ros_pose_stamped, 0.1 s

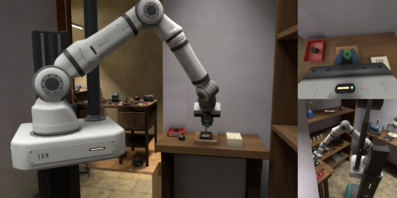R -7 652 76, -55 40 -73, 58 81 1, 24. Base. Camera 916 -9 323, -92 37 -12, 37 93 -1
pose: {position: {x: -0.0071, y: 0.6521, z: 0.0762}, orientation: {x: -0.284, y: -0.885, z: -0.116, w: 0.350}}
gripper: {position: 0.0244}
base: {forward: 0.0000, left: 0.0000, turn_left: 0.000}

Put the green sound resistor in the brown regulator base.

pose: {position: {x: -0.0087, y: 0.6500, z: 0.0726}, orientation: {x: -0.283, y: -0.885, z: -0.115, w: 0.351}}
gripper: {position: 0.0015}
